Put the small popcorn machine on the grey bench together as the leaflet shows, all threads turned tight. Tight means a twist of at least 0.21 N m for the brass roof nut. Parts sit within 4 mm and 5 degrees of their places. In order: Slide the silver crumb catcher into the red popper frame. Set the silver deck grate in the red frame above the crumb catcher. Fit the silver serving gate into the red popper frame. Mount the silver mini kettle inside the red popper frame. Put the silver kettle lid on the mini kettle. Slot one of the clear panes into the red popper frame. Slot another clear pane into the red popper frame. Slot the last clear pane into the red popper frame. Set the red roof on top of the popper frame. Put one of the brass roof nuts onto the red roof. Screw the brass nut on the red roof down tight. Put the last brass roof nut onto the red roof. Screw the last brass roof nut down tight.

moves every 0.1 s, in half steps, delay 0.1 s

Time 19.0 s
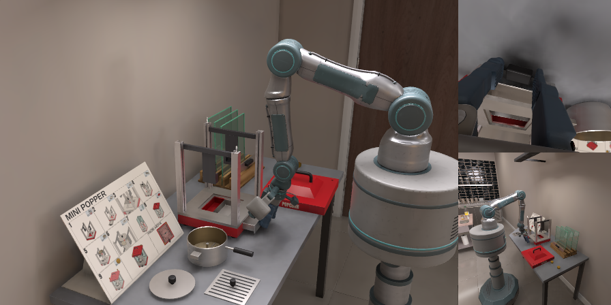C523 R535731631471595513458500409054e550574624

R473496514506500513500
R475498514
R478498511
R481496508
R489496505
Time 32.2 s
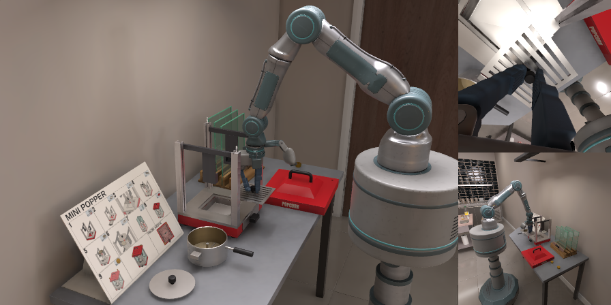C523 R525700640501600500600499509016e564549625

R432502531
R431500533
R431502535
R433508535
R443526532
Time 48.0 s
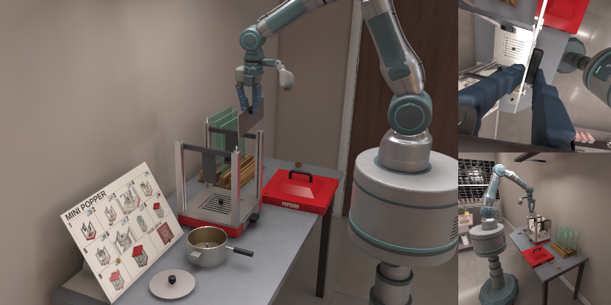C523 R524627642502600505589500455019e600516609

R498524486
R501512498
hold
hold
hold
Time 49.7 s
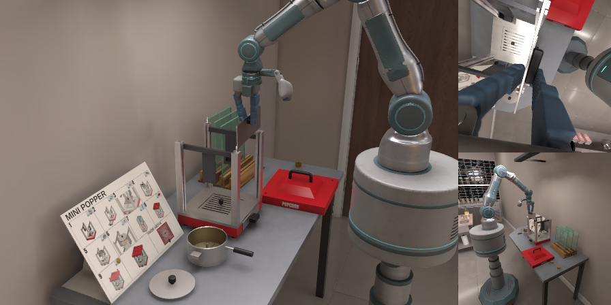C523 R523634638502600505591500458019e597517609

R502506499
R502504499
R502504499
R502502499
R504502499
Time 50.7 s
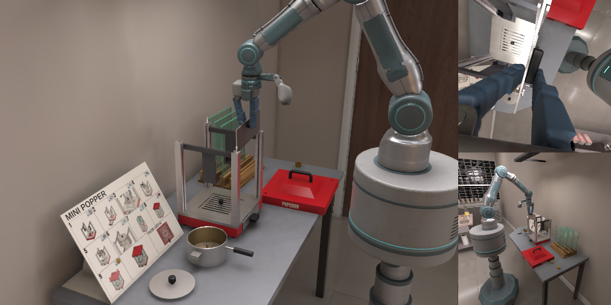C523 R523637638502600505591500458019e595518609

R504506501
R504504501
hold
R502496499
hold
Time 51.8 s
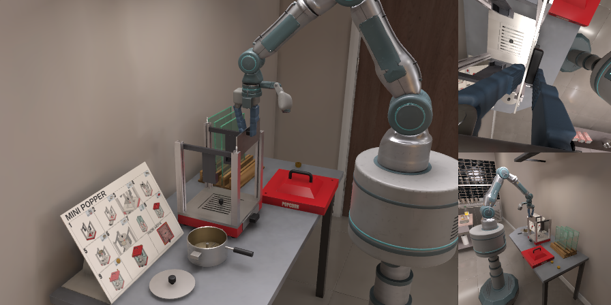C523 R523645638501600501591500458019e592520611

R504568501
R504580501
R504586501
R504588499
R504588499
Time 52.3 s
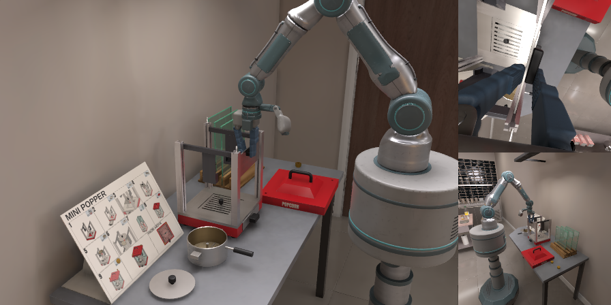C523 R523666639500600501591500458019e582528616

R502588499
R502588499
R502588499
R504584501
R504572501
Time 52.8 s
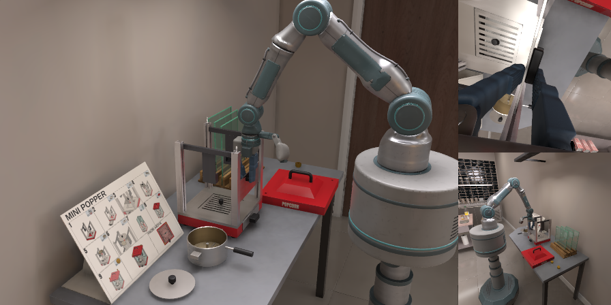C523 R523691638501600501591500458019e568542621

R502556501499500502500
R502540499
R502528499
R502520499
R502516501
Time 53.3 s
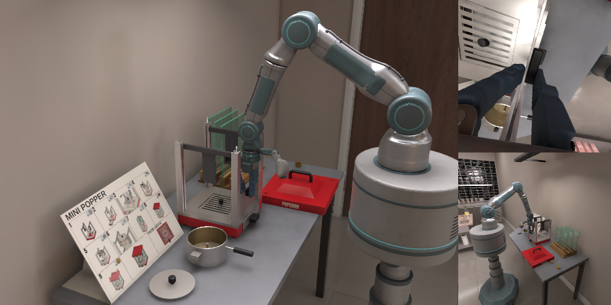C523 R523704638500600500591500458019e561553624

R502508501
hold
hold
R504498499500500500512
hold
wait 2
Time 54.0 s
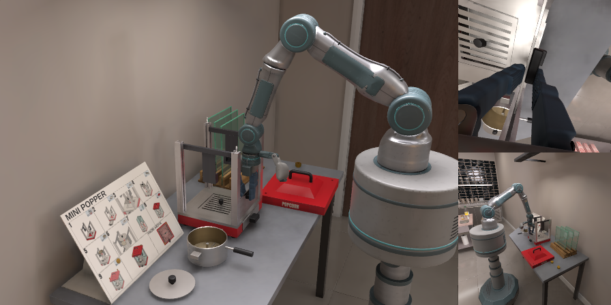C523 R523707638500600500591500458019e560555625

hold
hold
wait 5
R504486501
R508474500
R508456500
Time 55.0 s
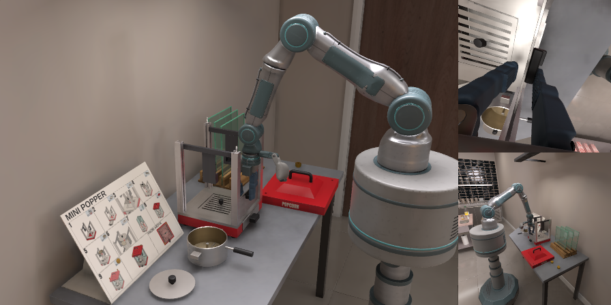C523 R523706638500600500591500458031e560554624

R508444498500502500497
R512438492500514500500
R524440484500528500500
R537448476500542500500
R545456468500552500500
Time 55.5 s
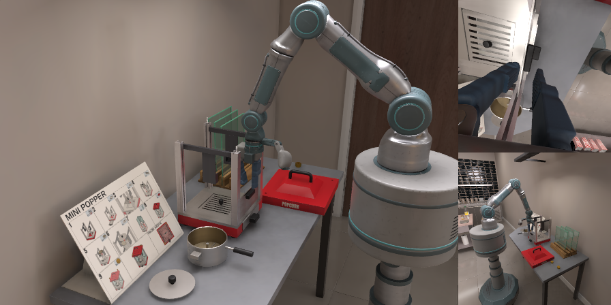C523 R526693637499600500586501449028e567543621

R542466458500562500500
R534472452499568498500
R521482444499570498500
R508492435500570500500
R494500431500568500500
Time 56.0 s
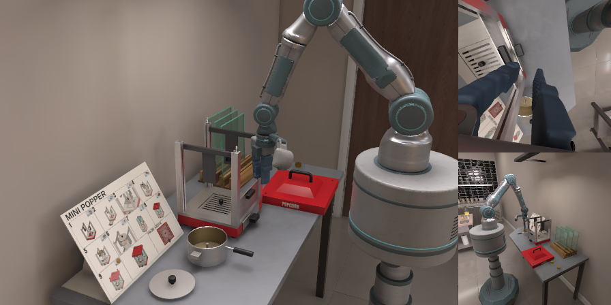C523 R534684625500600501545501411028e574534613

R486504431498566501500
R480508433498564501500
R476510434499562502500
R469512440499564502500
R467516447498566501500
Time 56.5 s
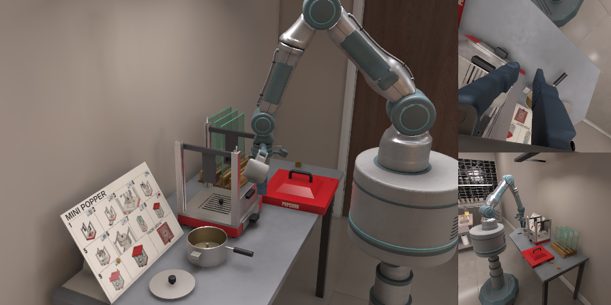C523 R530686607500600501487501401028e570535602

R461520455500568500500
R457522463500568500500
R454524472501568502500
R451528481499570502500
R448532488499568502500
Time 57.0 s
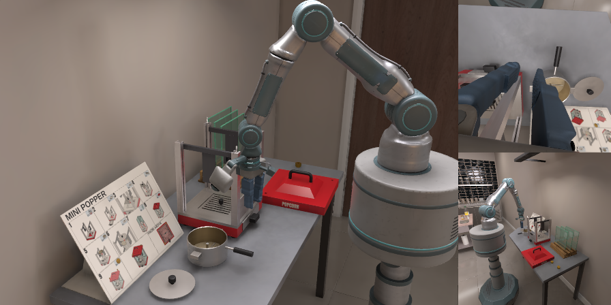C523 R519692596500600501432501427028e562543595

R446534493501568502500
R448538495501564502500
R453544495501560502500
R462546499501548502500
R475546499501534502500
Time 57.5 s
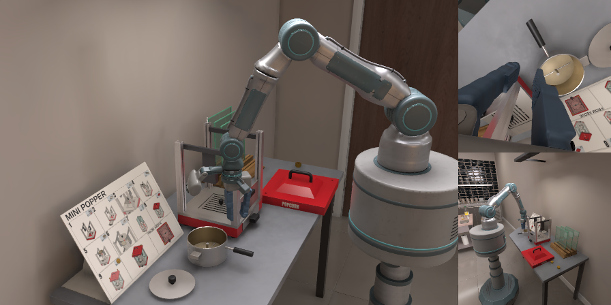C523 R505703594500600500402500479028e553556594

R487536500501518502500
R496526499501508502500
R500510500
hold
hold
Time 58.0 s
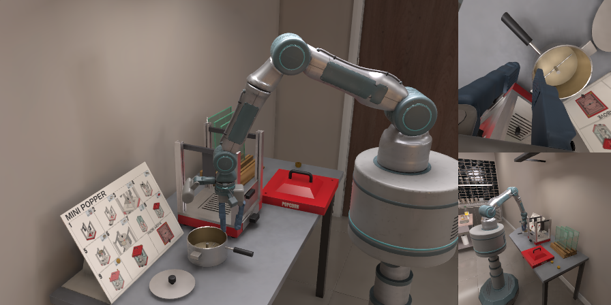C523 R500712594500600501400500496028e549565594

hold
R502498499
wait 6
R499508498498504501500
R496522495498506501500
R496538495498506501500
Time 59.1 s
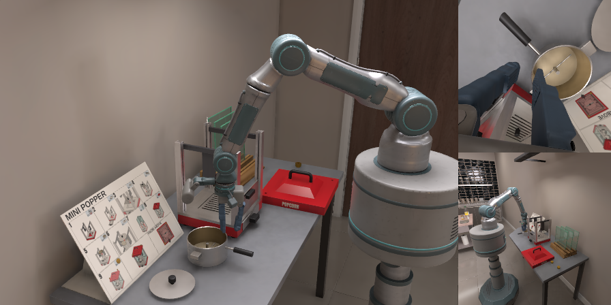C523 R500713593500600500400500498028e548566594

R498546494501504502500
R499548498
R502544499
R506530500
R508516500
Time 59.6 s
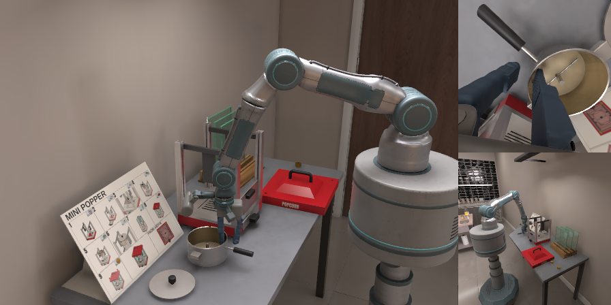C523 R499726593499600500400499500028e544576593

hold
hold
hold
R502496501500502500472
hold
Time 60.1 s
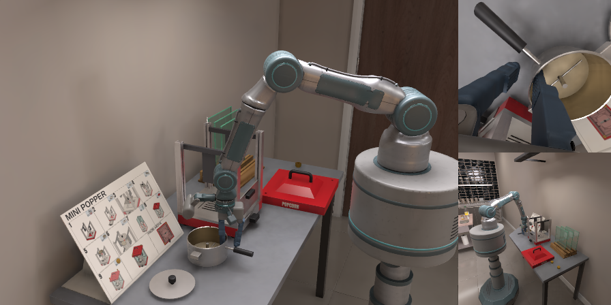C523 R500727592499600500400499500028e544577593

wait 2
R502496499
hold
R502490499
R502480499
R500468500
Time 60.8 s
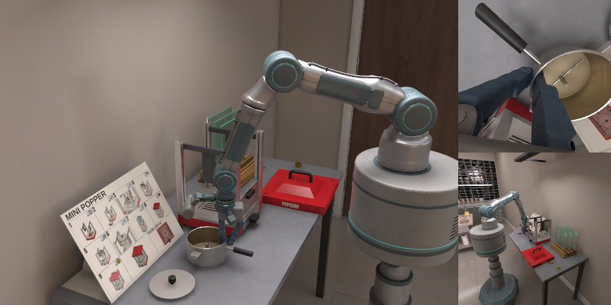C523 R500727593500600500400500501005e544577593

R500456500
R502452499
R502460499
R502476501
hold
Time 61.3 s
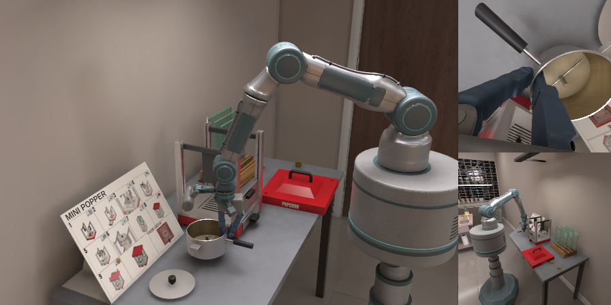C523 R500719592500600500400500501005e546571593

hold
R502492499499500504500
R502492499
hold
hold
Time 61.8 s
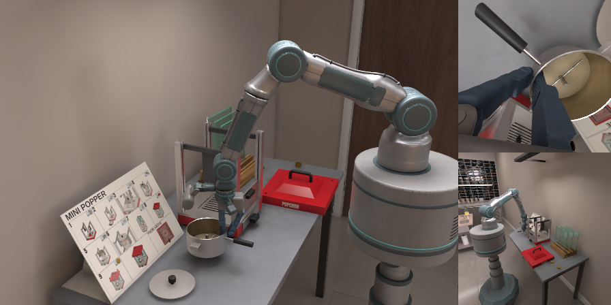C523 R500718593500600500400500501005e546570593

hold
hold
R502492499499500504500
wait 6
R499478502501498502500
R497458505501494502500
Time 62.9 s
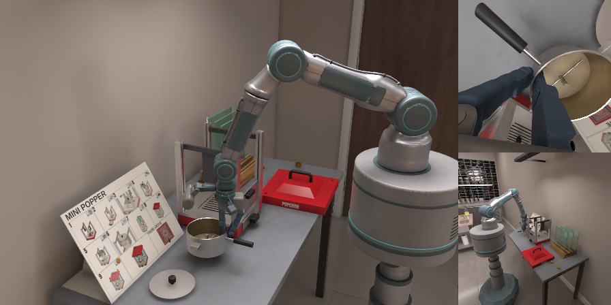C523 R500718593499600500400499501005e546570593

R495432510499492504500
R495412512499490504500
R491388517501488504500
R489374520501486502500
R487366521501486502500
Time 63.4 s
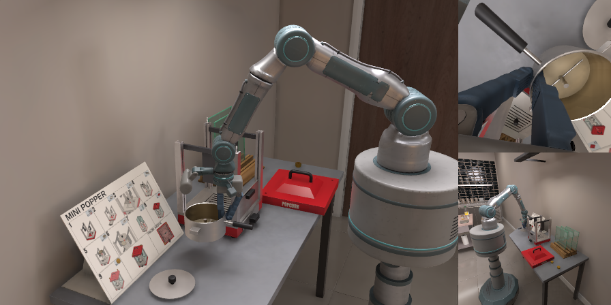C523 R499701595499600500400499493005e553557595

R490366522501488502500
R491364526501488504500
R492364530501488504500
R493368533501490502500
R494374537501494502500
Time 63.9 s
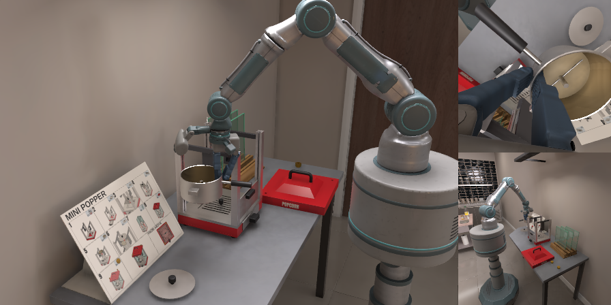C523 R496667602499600501402499480005e567538597

R501386544
R507400552501502504500
R516416566501508502500
R522430581501514502500
R530448600501520502500
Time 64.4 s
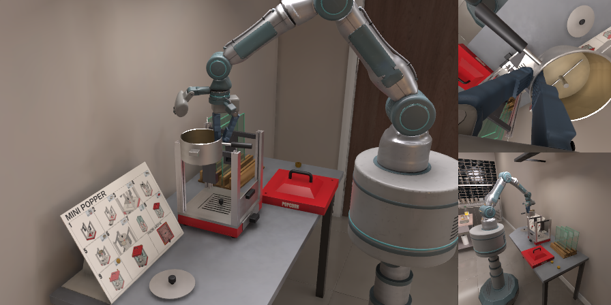C523 R497640614500600502402500480005e579528602

R538466614503522503500
R545484620502520501500
R546502618502518501500
R541526602502512501500
R535546581504504501500
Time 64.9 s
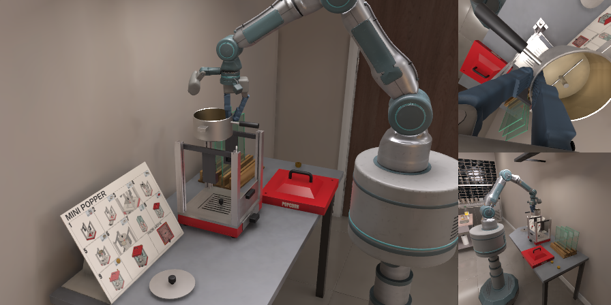C523 R506635643501600503400501498005e585525613

R524560553
R513562529
R507550510
R503530503501500504500
R502510499
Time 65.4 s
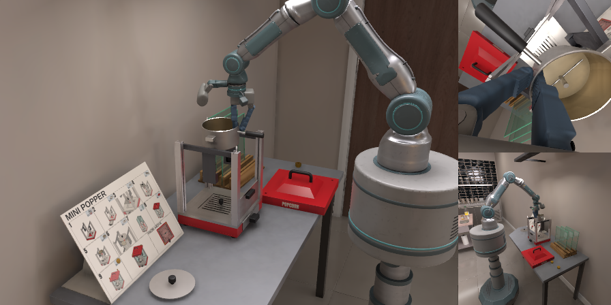C523 R512650657502600505400502500005e581530621

R504498499
hold
hold
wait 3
R502496499
R502498499
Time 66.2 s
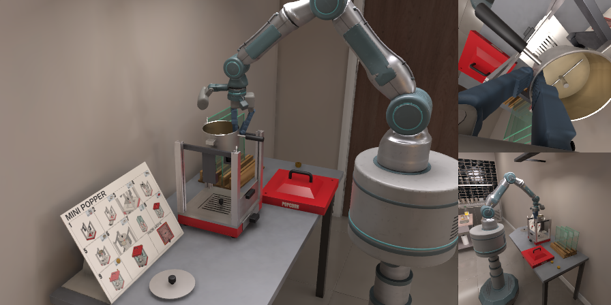C523 R512652657502600505400502500005e581531621

R502502499501500502500
R502502499
R502504499
R502502501
R504502499
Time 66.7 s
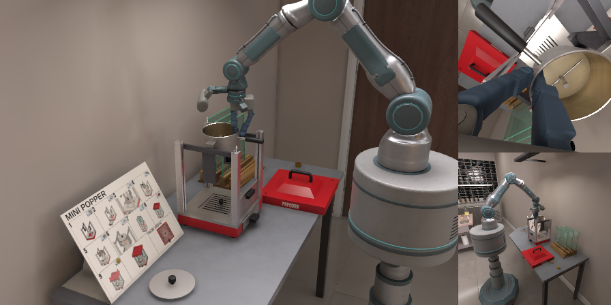C523 R511654657502600505400502500005e579532622

R501500498
R501500496
R499500498
R502500499
R502500499
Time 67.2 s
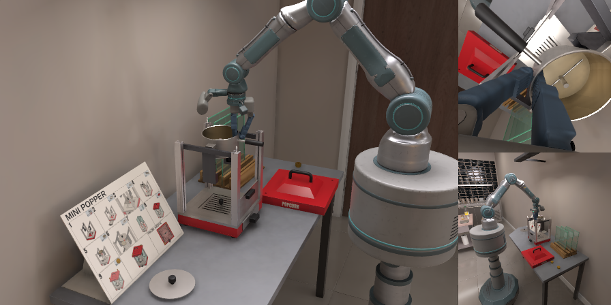C523 R511656656502600505400502500005e578533622

R502498499
R502496499
hold
hold
R504506501497500505500
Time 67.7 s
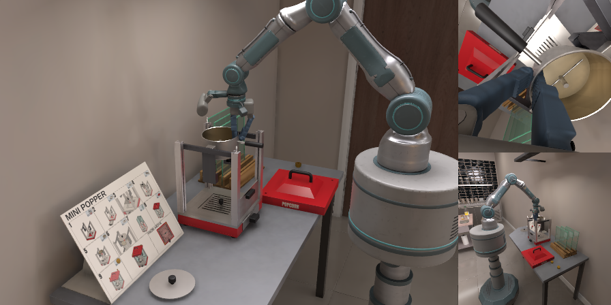C523 R511658656502600505400502500005e578533622

R504520501495500506500
R502532501495500504500
R500534500495502506500
R502540499
R504544499497500505500
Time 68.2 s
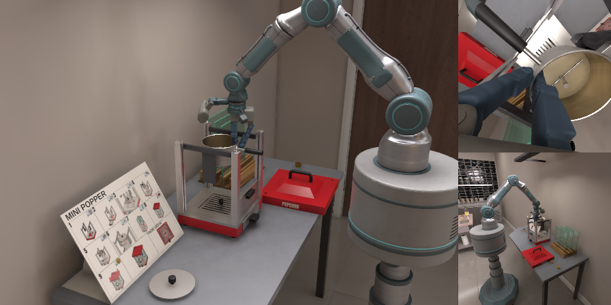C523 R511666656500600502400500501005e575537625

R504550499
R502550501
R502542499
R502530499
R502524499
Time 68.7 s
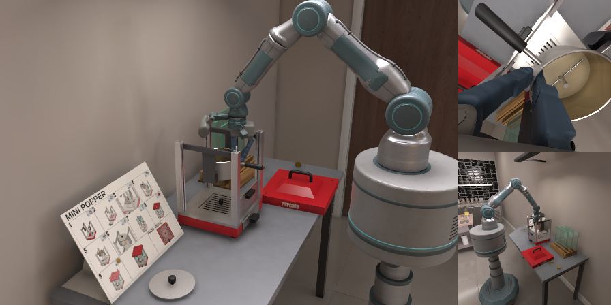C523 R511680656500600501400500500005e570544628

R502524499
R502522499
R502516499
R502506499
hold
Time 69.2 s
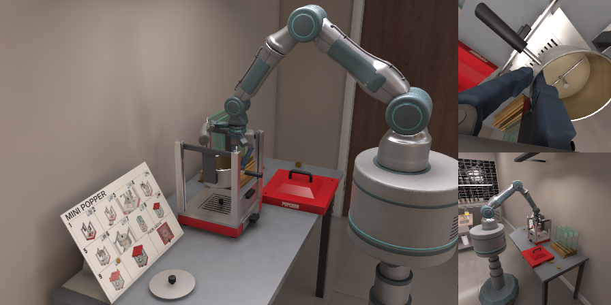C523 R511687656499600501400499500005e566549629

hold
R502494499501500502500
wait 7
R502498499500500500515
hold
hold
hold
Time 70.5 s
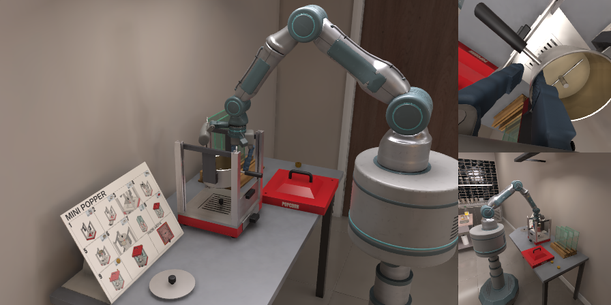C523 R511687656499600501400499500021e566549630

hold
R504496501
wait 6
R500492500
R500482500499500498500
R500462500
R502444499
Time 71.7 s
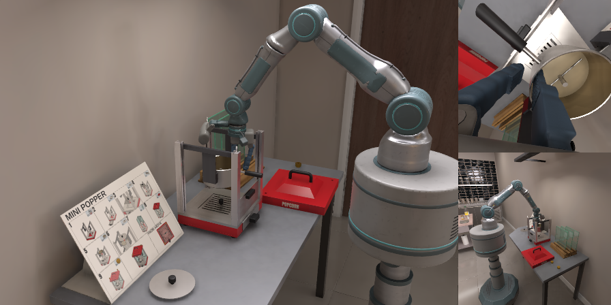C523 R511686656500600501400500500021e567548629

R505440496500496500500
R509442487500490500516
R520450469500476500500
R532454447499462498500
R543464427499448498500
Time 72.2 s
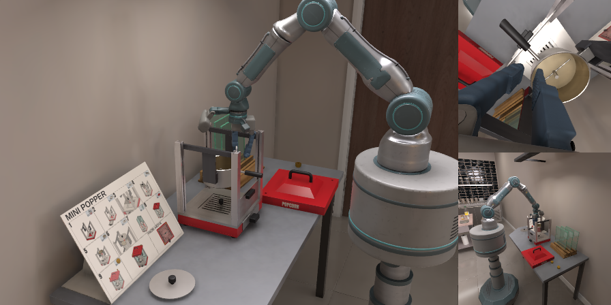C523 R512672653500600501400500492022e573539625

R549472412500436500500
R551484405498432501500
R549490406498432499500
R536498412498434499500
R523502418498438499500
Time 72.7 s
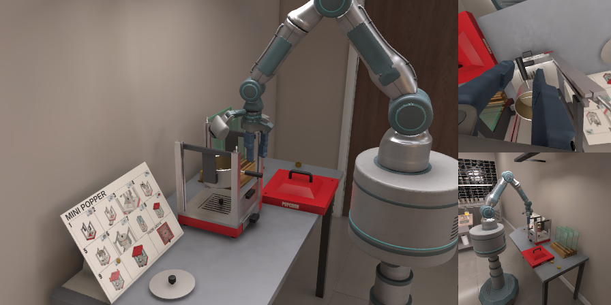C523 R524666631500600501420500440037e581528612

R513508419499442498500
R502512418500440500500
R492518417498440499500
R482522420498440499500
R471526425498442501500
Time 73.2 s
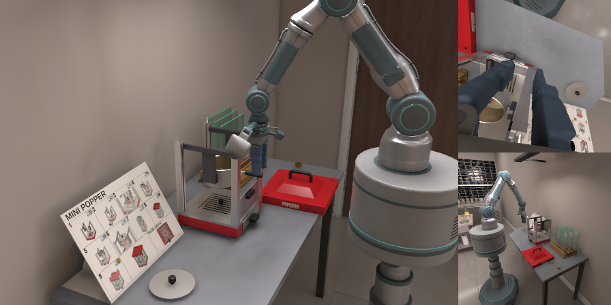C523 R526669609500600501465501406037e580527601

R464530429498444501500
R457532434498444501500
R452534437498442501500
R444538438498434501500
R437540436498428501500
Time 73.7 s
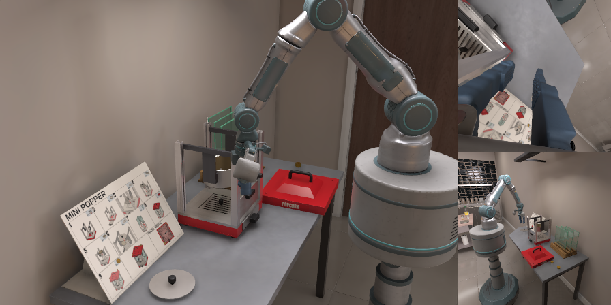C523 R515678590500600501518501402037e570535591

R432542439498426501500
R429542444498426501500
R426544447498426501500
R424544450498424501500
R425544452498424501500
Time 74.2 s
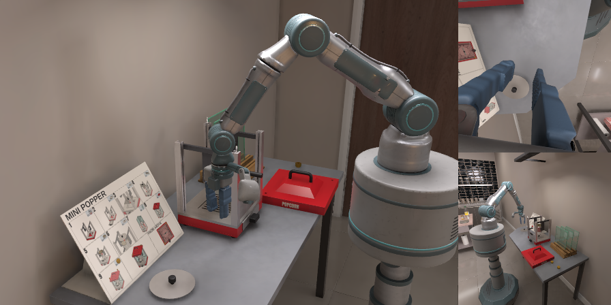C523 R496690574501600501575500434037e557552582

R424546454499424502500
R424550454499426502500
R424554456499426502500
R431558458499432502500
R441560463499442502500
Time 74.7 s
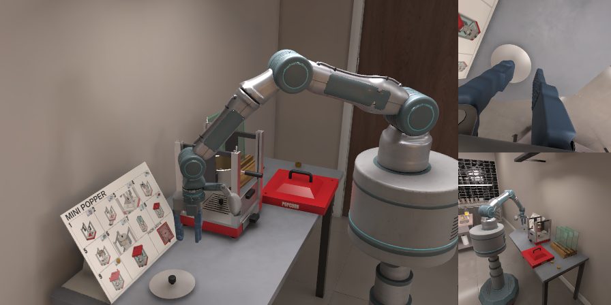C523 R475703562501600500600499498037e546576575

R455560474499456502500
R470556482499470502500
R484542490499484502500
R494528495499494502500
R500512500
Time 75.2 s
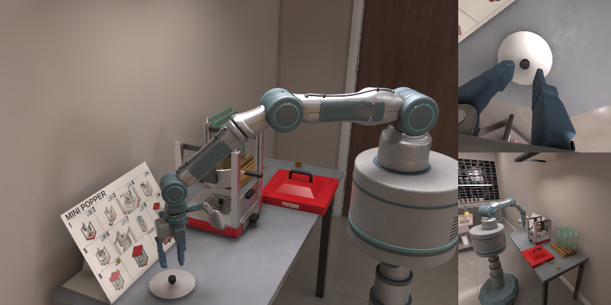C523 R464719555501600500594499534037e541601572

R502502501501500502500
hold
hold
hold
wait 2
R502508499
